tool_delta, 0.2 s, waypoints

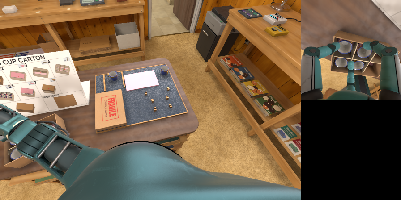R -600 545 200, 1 100 5, 96 -3 28, 62, tips 0 -38 152, 36 21 152, -33 19 153. Base. Camera 658, 0 83 55, 100 0 0

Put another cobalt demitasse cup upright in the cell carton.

R504518499503505493508t500494500i502501500m495503499 B500500500
